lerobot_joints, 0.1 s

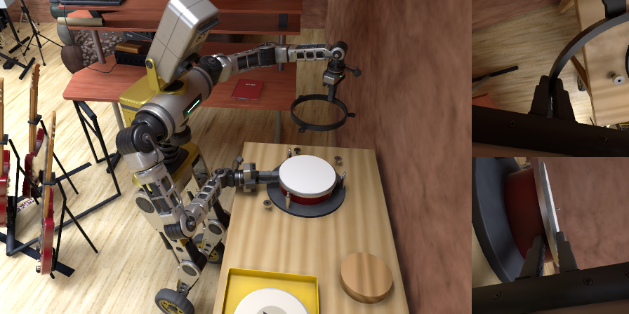R joints 29 13 -97 98 -66 -68 8, 369 104 66, 90 44 0, 0 0 100, 18. L joints 68 67 -53 68 -104 102 -16, 458 524 190, 0 0 -100, -22 -98 0, 7. Torso joints 449. Base. Camera 691 -867 1060, -34 67 -66, 91 42 -3
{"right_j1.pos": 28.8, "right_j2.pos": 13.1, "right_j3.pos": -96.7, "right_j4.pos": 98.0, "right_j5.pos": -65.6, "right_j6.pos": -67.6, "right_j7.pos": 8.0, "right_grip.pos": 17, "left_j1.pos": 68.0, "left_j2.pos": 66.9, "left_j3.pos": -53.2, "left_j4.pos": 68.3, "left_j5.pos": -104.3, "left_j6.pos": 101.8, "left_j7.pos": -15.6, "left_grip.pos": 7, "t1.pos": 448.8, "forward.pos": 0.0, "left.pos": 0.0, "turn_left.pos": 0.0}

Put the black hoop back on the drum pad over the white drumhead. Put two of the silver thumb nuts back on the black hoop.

{"right_j1.pos": 28.2, "right_j2.pos": 13.7, "right_j3.pos": -97.1, "right_j4.pos": 99.1, "right_j5.pos": -66.1, "right_j6.pos": -68.2, "right_j7.pos": 7.6, "right_grip.pos": 17, "left_j1.pos": 68.1, "left_j2.pos": 66.9, "left_j3.pos": -53.1, "left_j4.pos": 68.1, "left_j5.pos": -104.0, "left_j6.pos": 102.0, "left_j7.pos": -15.7, "left_grip.pos": 0, "t1.pos": 448.9, "forward.pos": 0.0, "left.pos": 0.0, "turn_left.pos": 0.0}
